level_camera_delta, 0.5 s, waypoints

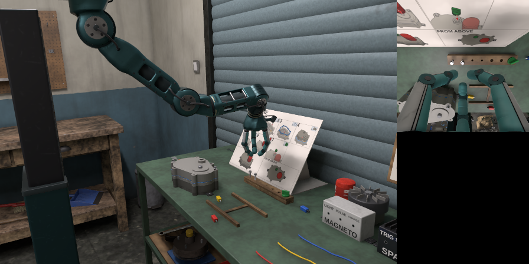R 205 380 1191, 1 100 1, -5 1 -100, 22, tips 0 -20 152, 16 9 152, -16 9 152. Base. Camera 520, -1 24 97, 100 5 0

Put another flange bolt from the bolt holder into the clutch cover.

R500569501499500501501t500501500i501501500m499501500 B500500500
